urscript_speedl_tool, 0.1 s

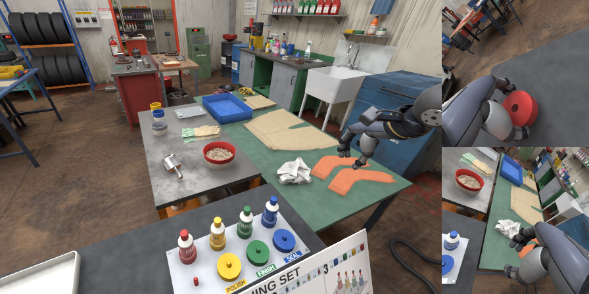R 343 319 399, 0 100 1, -4 -1 100, 32, tips 15 23 124, 24 71 126, 6 71 125, -10 41 66, -22 40 60. L -871 660 -4, 0 100 0, 74 0 -67, 63, tips 15 -8 124, 23 -86 126, 7 -86 125, -10 -43 56, -22 -42 51. Base. Head 0 35. Camera 1540, 0 58 82, 100 0 0

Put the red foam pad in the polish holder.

speedl(in_tool([0.000, 0.000, 0.000, 0.00, 0.00, 0.00]), a=5) # right
rq_move(168) # right
set_thumb([0.000, 0.000, 0.000]) # right
set_index([0.000, 0.000, 0.000]) # right
set_middle([0.000, 0.000, 0.000]) # right
set_ring([0.000, 0.000, 0.000]) # right
set_little([0.000, 0.000, 0.000]) # right
speedl(in_tool([0.018, 0.000, -0.136, 0.00, 0.00, 0.00]), a=5) # left
rq_move(130) # left
set_thumb([0.000, 0.000, 0.000]) # left
set_index([0.000, 0.000, 0.000]) # left
set_middle([0.000, 0.000, 0.000]) # left
set_ring([0.000, 0.000, 0.000]) # left
set_little([0.000, 0.000, 0.000]) # left
set_base([0.000, 0.000, 0.00])
set_head([0.00, 0.00])
